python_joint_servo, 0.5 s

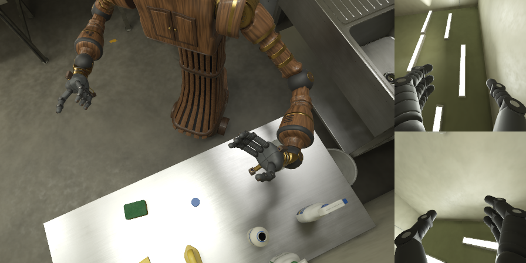R joints -14 37 126 20 -2 -53, 564 -267 1227, 91 35 22, -41 85 34, 94, tips 0 -57 145, 23 55 147, 0 55 147, -23 55 147. L joints 15 53 89 7 55 -29, 590 420 1429, 42 -58 70, 69 71 17, 104, tips 0 62 145, 23 -60 146, 0 -60 146, -23 -60 146. Torso joints 885. Camera 820 395 2191, -31 -17 -94, -36 93 -5
right.servo_j([-0.244, 0.654, 2.197, 0.357, -0.041, -0.919])
right.gripper.move(0.094)
right.move_thumb(0.000, -0.057, 0.145)
right.move_index(0.023, 0.055, 0.147)
right.move_middle(0.000, 0.055, 0.147)
right.move_ring(-0.023, 0.055, 0.147)
left.servo_j([0.267, 0.927, 1.550, 0.129, 0.961, -0.503])
left.gripper.move(0.104)
left.move_thumb(0.000, 0.062, 0.145)
left.move_index(0.023, -0.060, 0.146)
left.move_middle(0.000, -0.060, 0.146)
left.move_ring(-0.023, -0.060, 0.146)
torso.move(0.885)

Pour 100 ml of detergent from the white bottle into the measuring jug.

right.servo_j([-0.108, 0.344, 2.258, 0.552, -0.652, -0.767])
right.move_thumb(0.000, -0.056, 0.145)
left.servo_j([0.200, 0.690, 1.568, 0.501, 0.899, -0.431])
left.gripper.move(0.105)
